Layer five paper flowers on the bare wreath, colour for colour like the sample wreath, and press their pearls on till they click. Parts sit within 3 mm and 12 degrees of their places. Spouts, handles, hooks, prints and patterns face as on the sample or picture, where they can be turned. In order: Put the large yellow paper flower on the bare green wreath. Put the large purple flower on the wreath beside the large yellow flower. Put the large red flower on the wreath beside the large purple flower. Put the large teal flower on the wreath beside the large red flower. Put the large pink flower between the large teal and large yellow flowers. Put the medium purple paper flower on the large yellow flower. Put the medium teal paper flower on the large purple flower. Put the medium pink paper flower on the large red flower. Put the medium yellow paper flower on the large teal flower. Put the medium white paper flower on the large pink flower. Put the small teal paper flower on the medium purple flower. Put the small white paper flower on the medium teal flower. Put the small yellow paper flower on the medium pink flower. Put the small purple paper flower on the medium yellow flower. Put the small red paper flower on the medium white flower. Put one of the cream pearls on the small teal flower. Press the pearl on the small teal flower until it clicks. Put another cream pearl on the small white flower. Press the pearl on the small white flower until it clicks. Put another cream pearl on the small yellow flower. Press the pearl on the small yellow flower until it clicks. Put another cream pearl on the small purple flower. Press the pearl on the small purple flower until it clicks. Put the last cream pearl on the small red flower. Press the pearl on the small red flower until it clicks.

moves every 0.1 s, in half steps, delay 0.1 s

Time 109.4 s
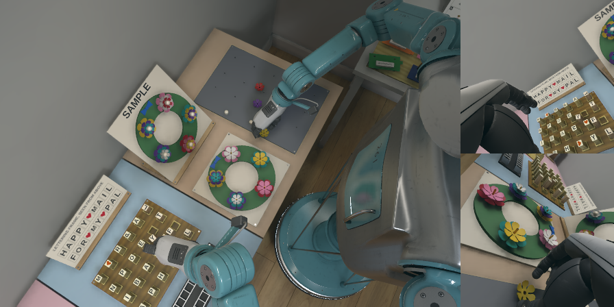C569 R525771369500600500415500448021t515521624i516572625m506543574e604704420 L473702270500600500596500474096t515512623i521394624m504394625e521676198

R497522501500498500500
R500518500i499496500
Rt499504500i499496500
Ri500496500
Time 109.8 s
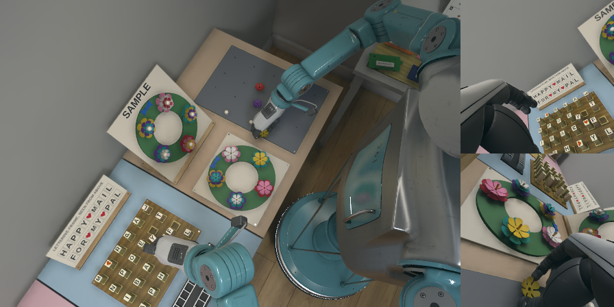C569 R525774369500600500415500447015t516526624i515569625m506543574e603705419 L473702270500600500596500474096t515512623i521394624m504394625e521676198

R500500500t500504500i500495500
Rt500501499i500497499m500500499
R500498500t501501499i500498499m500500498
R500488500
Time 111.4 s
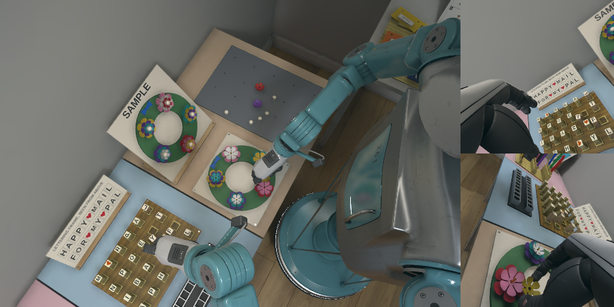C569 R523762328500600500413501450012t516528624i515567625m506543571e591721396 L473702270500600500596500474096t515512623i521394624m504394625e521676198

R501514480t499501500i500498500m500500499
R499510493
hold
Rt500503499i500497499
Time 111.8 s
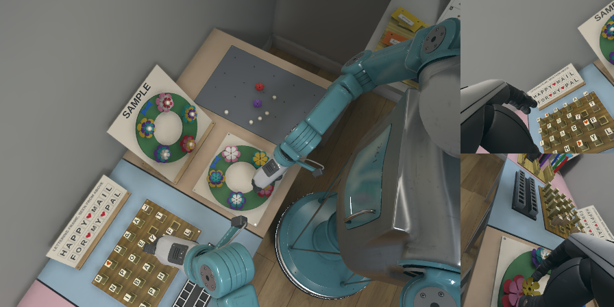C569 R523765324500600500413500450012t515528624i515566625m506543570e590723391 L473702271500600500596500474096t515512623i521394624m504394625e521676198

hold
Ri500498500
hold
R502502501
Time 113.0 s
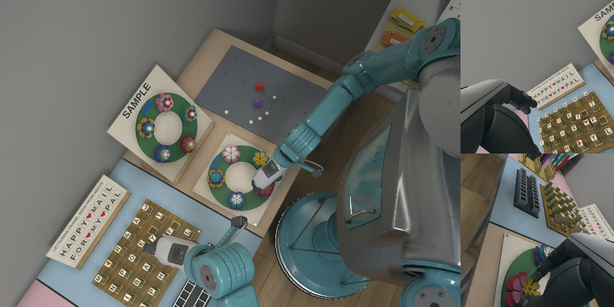C569 R523767324500600500413500450010t515528624i515565625m506543570e591724391 L473702270500600500596500474096t515512623i521394624m504394625e521676198

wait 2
Rt500501500i500499500
R500502500t500499500i500501500
hold
R500502500t500498500i500502500
R500500500t500498500i500502500
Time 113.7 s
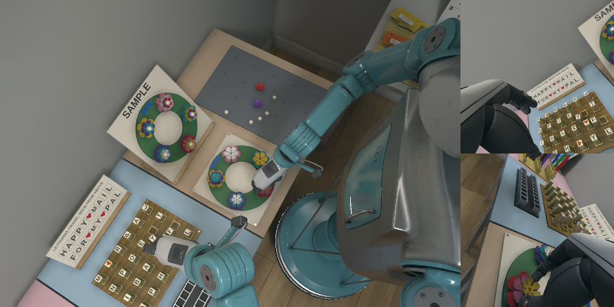C569 R523768324500600500413500450012t515527624i515566625m506543570e591724391 L473702270500600500596500474096t515512623i521394624m504394625e521676198

R500496500t500497500i500503500
R500486504500502500500t500495500i500505500m500500502
R499476515500504500500e496492516
R498472544500510500500m500500502e505486534
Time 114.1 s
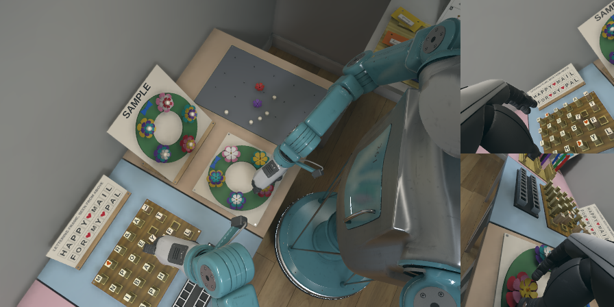C569 R523766324500600500413500451019t515523624i515571625m506543571e591723392 L473702270500600500596500474096t515512623i521394624m504394625e521676198

R496476574500516500500m500500502
R496484597500520500500
R496492608500522500500m500501502
R496498613500524500500
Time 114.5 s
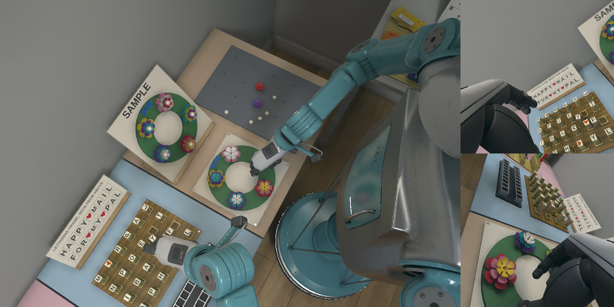C569 R522762341500600500408500462021t515522624i515573625m506543573e597718403 L473702270500600500596500474096t515512623i521394624m504394625e521676198

R495502614500524500500
R496502613500524500500
R495500612500524500500
R494500614500524500500
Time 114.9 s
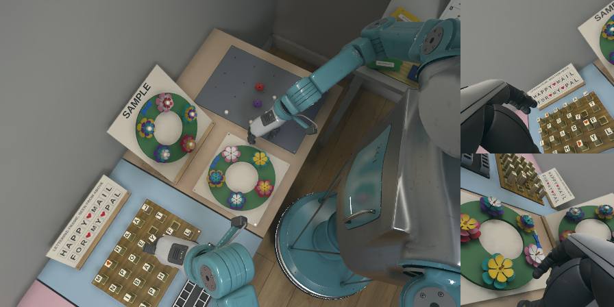C569 R522762364500600499402500478021t515522624i515573625m506544574e605710414 L473702270500600500596500474096t515512623i521394624m504394625e521676198

R495502612500524500500
R495510606500522500500e521462533
R496518595503520499500
R497528572503516499500
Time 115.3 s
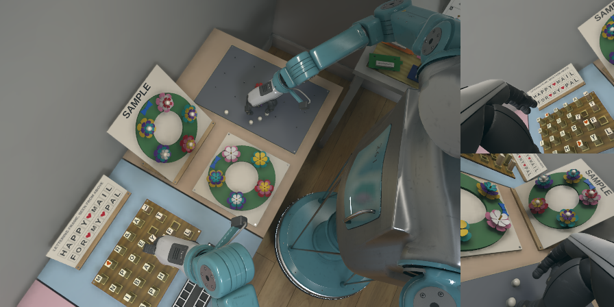C569 R521763387500600499400500495022t515521624i515573625m506544574e610703421 L473702270500600500596500474096t515512623i521394624m504394625e521676198

R500538545500510500500
R501536521
R499526506
hold
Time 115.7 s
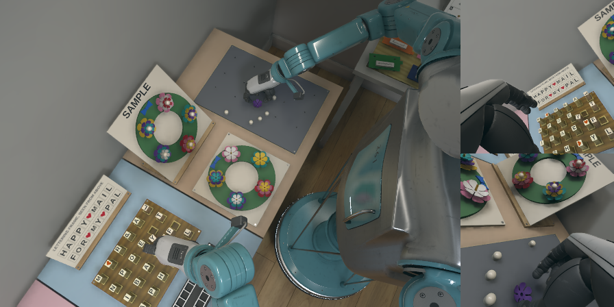C569 R520769396500600499400500501022t515521624i515573625m506544574e611703420 L473702270500600500596500474096t515512623i521394624m504394625e521676198

R500504500
hold
hold
R500512500t501504500i500496500
R500522500500502500500
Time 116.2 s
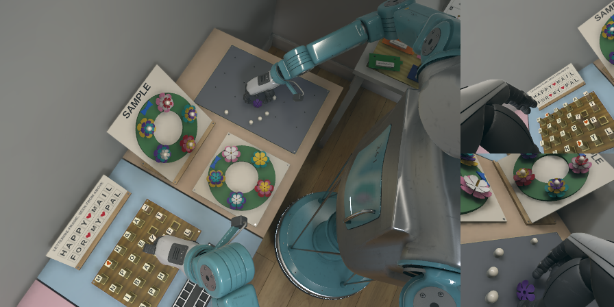C569 R520771396500600500400500501021t515522624i515573625m506544574e611704420 L473702270500600500596500474096t515512623i521394624m504394625e521676198

R500518500t500504500i500496500
Rt500503500i500496500
Rt500503500i500496500
Rt500503500i500495500
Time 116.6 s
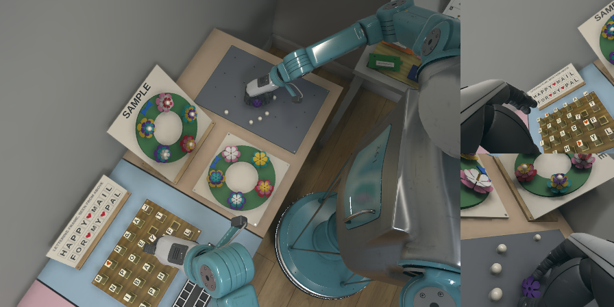C569 R520774396500600500400500502014t515526624i515567625m506544574e611705419 L473702270500600500596500474096t515512623i521394624m504394625e521676198

Rt500501500i500498500
Rm500500498
R501490498t500503499i500497499m500500497
R500476496500498500500
R500458487500496500500m500500498
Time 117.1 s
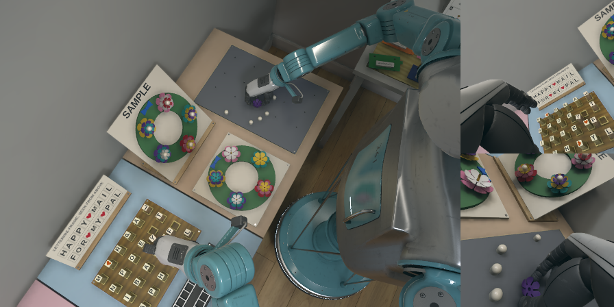C569 R520772396500600500400500502013t515527624i515566625m506544572e611705419 L473702270500600500596500474096t515512623i521394624m504394625e521676198

R499446470500490500500t500503500
R500452444500482500500
R500468417500474500500
R501486402500470500500
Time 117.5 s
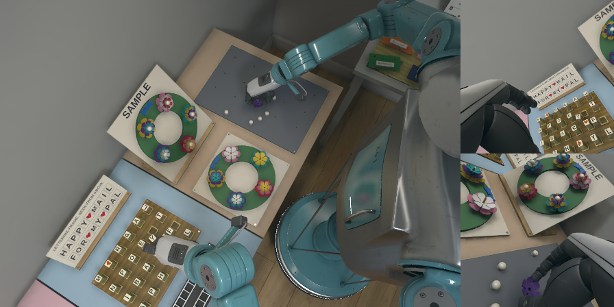C569 R520763387500600500400500492012t515527624i515566625m506544571e609704420 L473702270500600500596500474096t515512623i521394624m504394625e521676198

R500494399500468500500
R503498398500468500500
R502500400500468500500
R500502408500472500500
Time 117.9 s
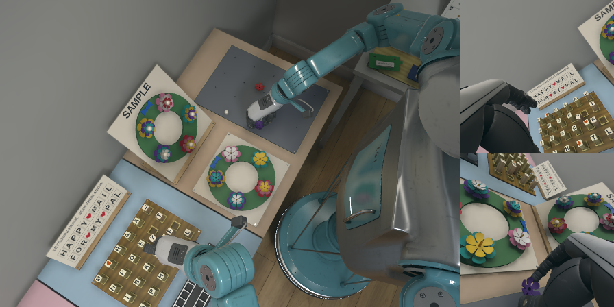C569 R521761366500600500405500470012t515528624i515566625m506544571e602710414 L473702270500600500596500474096t515512623i521394624m504394625e521676198

R502504418500474500500
R501506433498480499500
R501510449498484499500
R500512469500490500500
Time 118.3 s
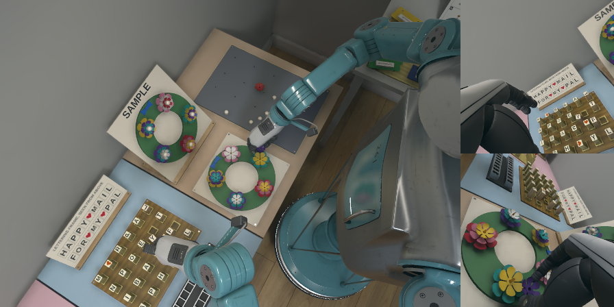C569 R521763350500600500411500454012t515528624i515566625m506544571e596714408 L473702270500600500596500474096t515512623i521394624m504394625e521676198

R500512487
R500508496
hold
hold
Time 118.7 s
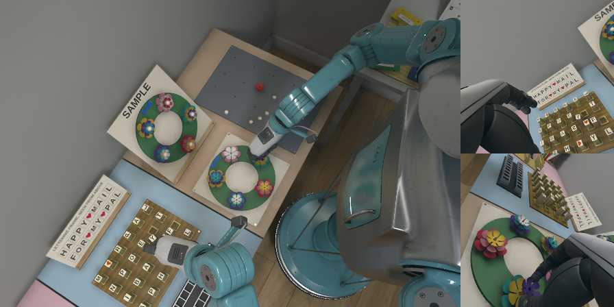C569 R521765346500600500413500451012t515528624i515566625m506544571e596715407 L473702271500600500596500474096t515512623i521394624m504394625e521676198

hold
R500502500
R502504501
R502506501
R499508502
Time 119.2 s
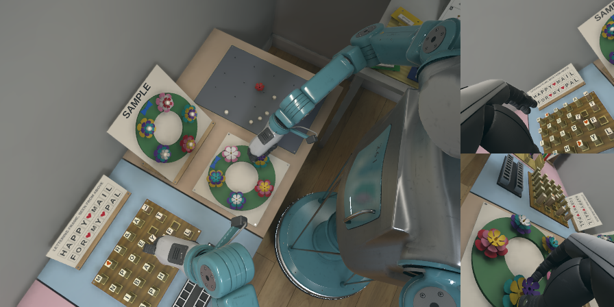C569 R521765346500600500413500451012t515528624i515565625m506544571e596715407 L473702270500600500596500474096t515512623i521394624m504394625e521676198

R500508500
R500508500
R500508500
R500508500
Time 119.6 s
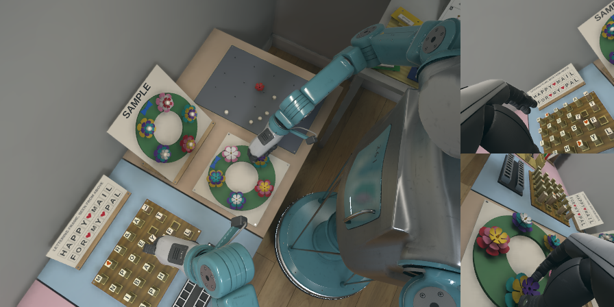C569 R521767347500600500413500451012t515528624i515565625m506544571e596716406 L473702270500600500596500474096t515512623i521394624m504394625e521676198

hold
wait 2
Rt500501500i500499500
R500502500t500501500i500500501
Rt500499500i500501500
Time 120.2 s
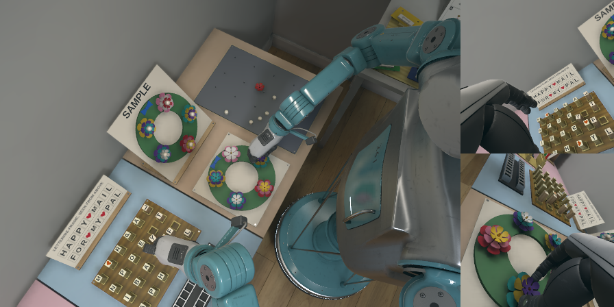C569 R521768347500600500413500451012t515528624i515566625m506544571e596716406 L473702270500600500596500474096t515512623i521394624m504394625e521676198

R500502500t500498500i500502500
Rt500497500i500502499
R500496500t500497500i500503500
R500486504t500495500i500505500m500500501
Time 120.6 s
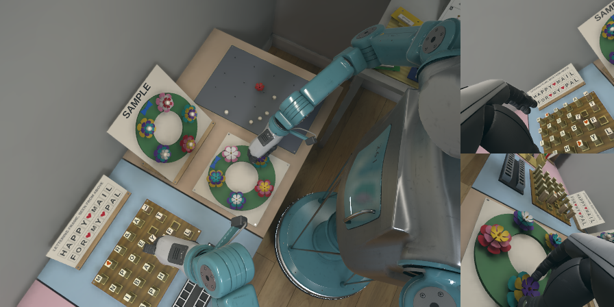C569 R521768347500600500413500451014t515526624i515567625m506544571e596716406 L473702270500600500596500474096t515512623i521394624m504394625e521676198

R499478511500498500500m500500502
R500474536
R501474564500496500500m500500502
R503482587500494500500e518442561
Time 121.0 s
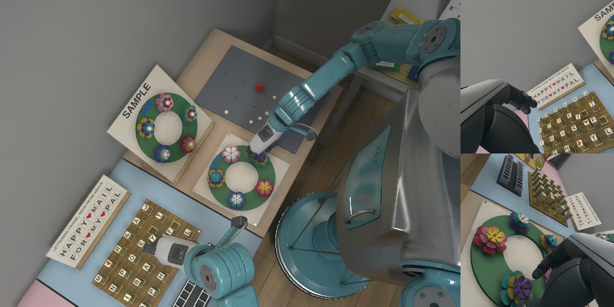C569 R521763352500600500413500450021t515521624i515572625m506544573e598711412 L473702270500600500596500474096t515512623i521394624m504394625e521676198

R503492600500494500500
R502498606500494500500m500500501
R502500606500494500500
R502500606500494500500
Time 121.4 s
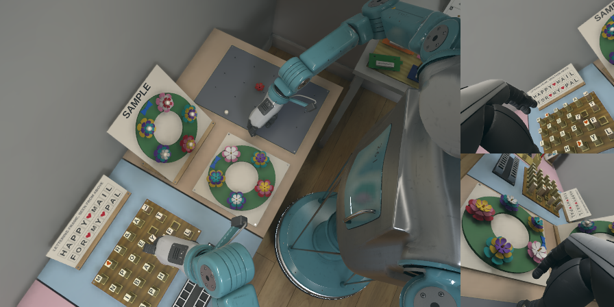C569 R522762370500600500415500447022t515521624i515573625m506544574e601701421 L473702271500600500596500474096t515512623i521394624m504394625e521676198

R503502605500494500500
R503502605500494500500
R504504603500494500500
R503510596500494500500
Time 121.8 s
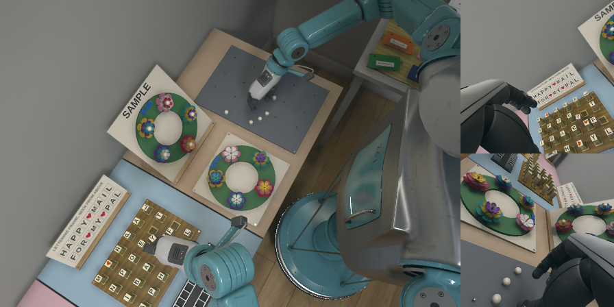C569 R522762395500600500418500443022t515521624i515573625m506544574e606689429 L473702270500600500596500474096t515512623i521394624m504394625e521676198

R501518581500494500500
R500530556
R501538534
R501534516500498500500
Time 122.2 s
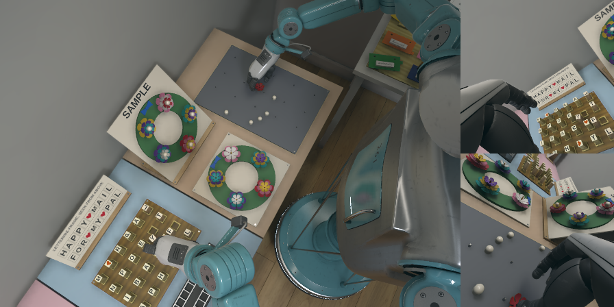C569 R522766410500600500420500440022t515521624i515573625m506544574e605691428 L473702270500600500596500474096t515512623i521394624m504394625e521676198

R502524505
hold
hold
R498500499
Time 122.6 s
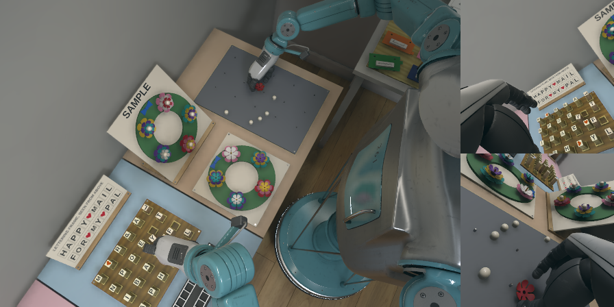C569 R523771411500600500421499439022t515521624i515573625m506544574e605693427 L473702270500600500596500474096t515512623i521394624m504394625e521676198

hold
R500500500
R500506500t500505500i500495500
R500518500
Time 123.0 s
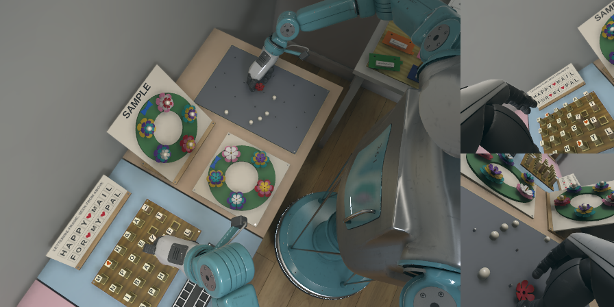C569 R523771411500600500421500439022t515521624i515572625m506544574e604693427 L473702270500600500596500474096t515512623i521394624m504394625e521676198

R500522500t500505500i500495500
Rt500505500i500495500
Rt500504500i500495500
R500500500t500501499i500498499
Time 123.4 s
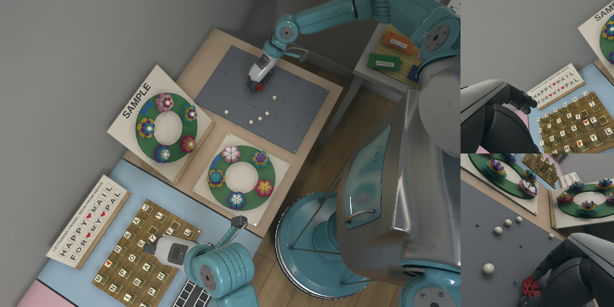C569 R523774411500600500420500439013t515527625i515567626m506544574e604695426 L473702270500600500596500474096t515512623i521394624m504394625e521676198

Rt500502499i500498499m500500498
Rm500500497
R500494500t500504500i500497500
R499482497
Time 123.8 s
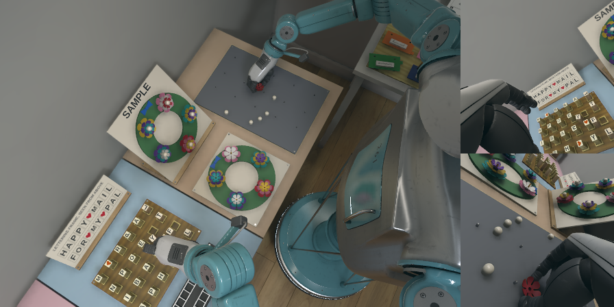C569 R523774411500600500420500439013t515527624i515566625m506544572e604695426 L473702270500600500596500474096t515512623i521394624m504394625e521676198

R496466491
R489448477
R481448454500502500500
R472462427501504498500
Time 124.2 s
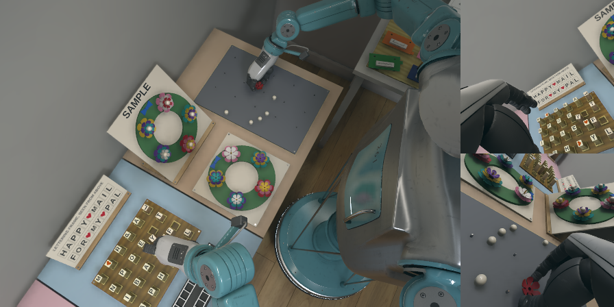C569 R521765408499600500420500440012t515528625i515566626m506544571e604691428 L473702271500600500596500474096t515512623i521394624m504394625e521676198

R466478408500506500500
R461490401500506500500
R462498399498508499500
R459498400498508499500
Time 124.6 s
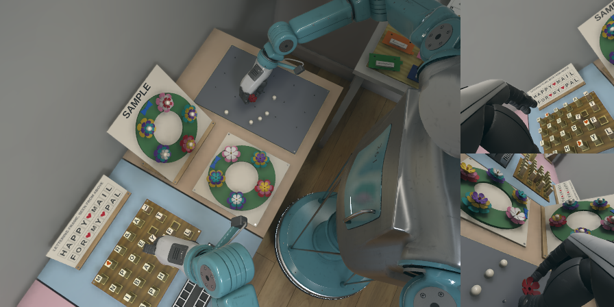C569 R513762389500600500418500443011t515528625i515566626m506544571e597696424 L473702270500600500596500474096t515512623i521394624m504394625e521676198

R461500401500506500500
R461500401500506500500
R462500404499506502500t500503499i500496499m500500499
R464502412499506502500
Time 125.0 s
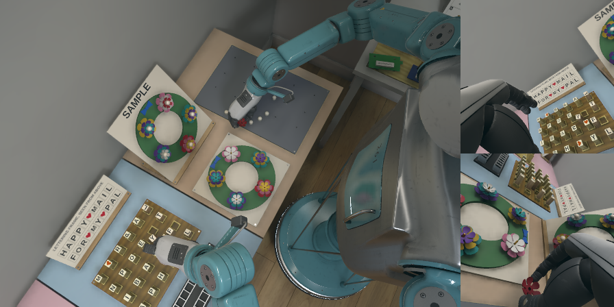C569 R506762371501600500416501446011t515528625i515566626m506544571e589703417 L473702270500600500596500474096t515512623i521394624m504394625e521676198

R471504425500506500500
R476508441
R483510458500504500500
R491514478
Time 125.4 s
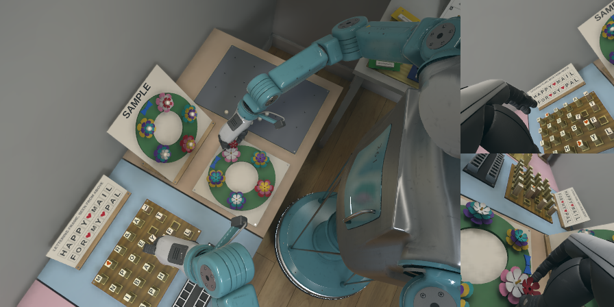C569 R499763353501600500413500450011t515528624i515565625m506544570e579710405 L473702270500600500596500474096t515512623i521394624m504394625e521676198

R497512489
hold
hold
hold
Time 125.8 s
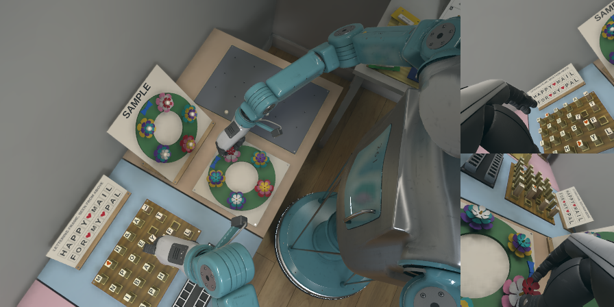C569 R498765351500600500413500451010t515529624i515565625m506544570e579711404 L473702270500600500596500474096t515512623i521394624m504394625e521676198

R502502501
R502506501
R502506501
R500506500
R500508500
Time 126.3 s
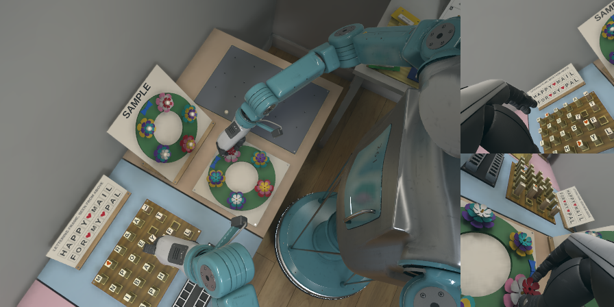C569 R498766351500600500413500451010t515529624i515565625m506544570e579711403 L473702270500600500596500474096t515512623i521394624m504394625e521676198

R500508500
R500508500
R500508500e496498503
R500506500
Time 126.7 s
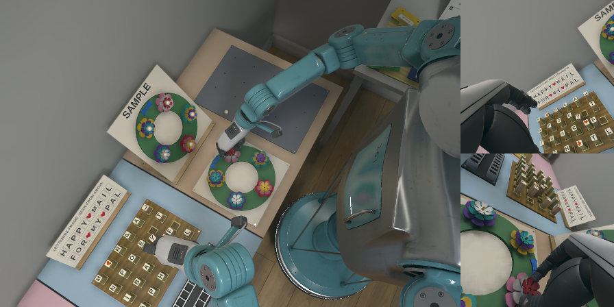C569 R498767351500600500413500451010t515529624i515564625m506544570e579712403 L473702270500600500596500474096t515512623i521394624m504394625e521676198

hold
hold
R500500500
R500502500t500501500i500499500
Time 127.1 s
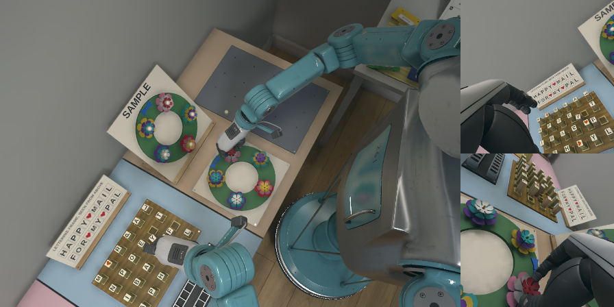C569 R498768351500600500413500451010t515529624i515564625m506544570e579711404 L473702270500600500596500474096t515512623i521394624m504394625e521676198

Rt500499500i500501500
R500502500t500498500i500502500
R500500500t500498500i500502500
R500496500t500497500i500503500
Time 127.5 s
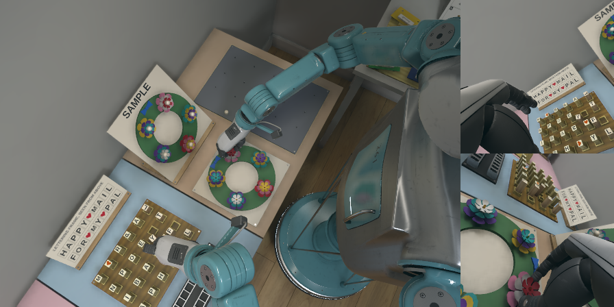C569 R498768352500600500413500451013t515527624i515566625m506544570e579711403 L473702270500600500596500474096t515512623i521394624m504394625e521676198

R500490500t500495500i500506500m500500501
R500486500t500495500m500500502
R500484500i500504500m500500502
R500484500m500500502
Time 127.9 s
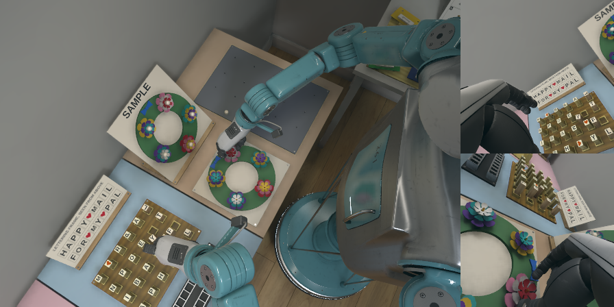C569 R498766351500600500413500451021t515522624i515572625m506544572e579711404 L473702270500600500596500474096t515512623i521394624m504394625e521676198

R500490500m500500502
hold
hold
R505492507500502500500t500503500i500497500
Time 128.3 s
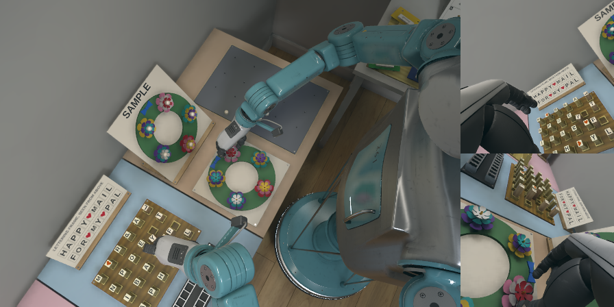C569 R498764351500600500413500451022t515521624i515573626m506544574e578710404 L473702270500600500596500474096t515512623i521394624m504394625e521676198

R513486518500506500500t500505500i500495500
R530488538500516500500i500495500
R547492558500524500500t500504500i500495500
R559496573500530500500i500497499
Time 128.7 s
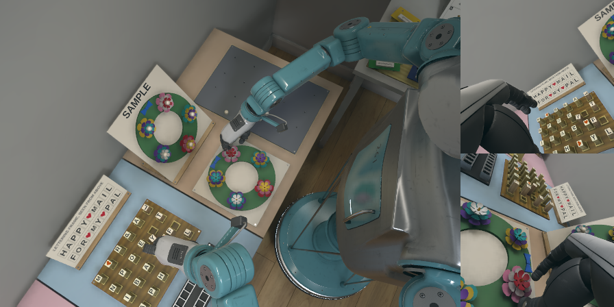C569 R503762357500600500409500458015t515526624i515568626m507544574e582710408 L473702270500600500596500474096t515512623i521394624m504394625e521676198

R566498581500534500500i500497499m500500498
R568500582500536500500i500499500m500500501
R566504581500534500500t500501500i500498500m500500499
R562512577501532498500m500500499
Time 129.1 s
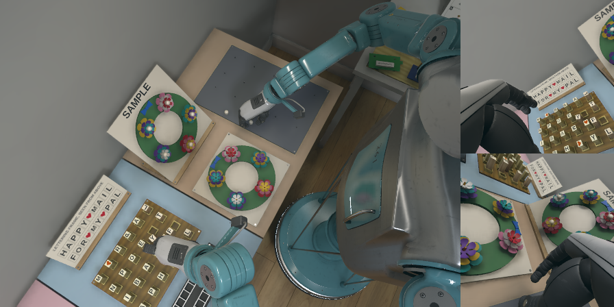C569 R517761374500600500402500481012t515528624i515565625m507544574e600707417 L473702270500600500596500474096t515512623i521394624m504394625e521676198

R555520568501528498500t500502500i500499500m500500501
R538532549500520500500t500501500i500501500
R523538530500512500500
R512534513t500499500
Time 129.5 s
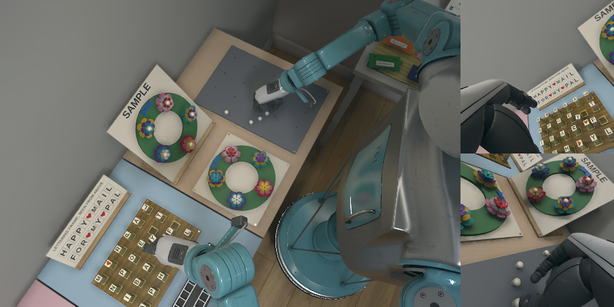C569 R527768387500600499400500500010t515529624i516565625m507543574e614702421 L473702270500600500596500474096t515512623i521394624m504394625e521676198

R503524504
R500512500502502501500
hold
R500500500500500500500
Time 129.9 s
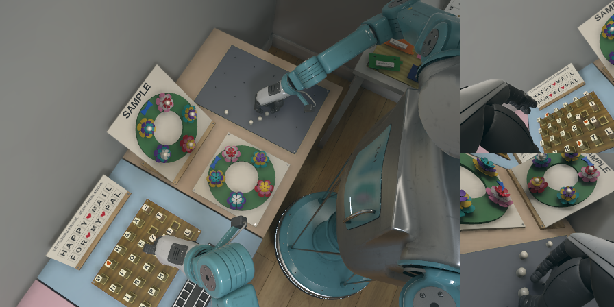C569 R528771387500600500400500501011t515528624i516565625m507544574e615704420 L473702270500600500596500474096t515512623i521394624m504394625e521676198

hold
hold
R500512500t500505500i500497500
R499524502
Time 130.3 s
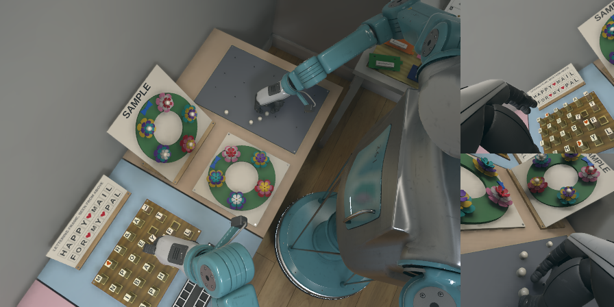C569 R528772387500600500400500501010t515529624i516565625m507544574e615704420 L473702270500600500596500474096t515512623i521394624m504394625e521676198

R500520500t500505500i500497500
Rt500504500i500497500
Rt500505500i500497500
Rt500505500i500496500
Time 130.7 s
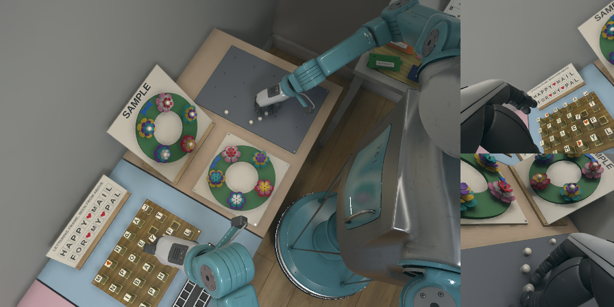C569 R528774387500600500400500501003t515534625i516561625m507544574e614705419 L473702270500600500596500474096t515512623i521394624m504394625e521676198

Rt500505500
Rt500503499i500498500m500500499
Ri500499499m500500498
Rm500500497
R500490500
R497474496
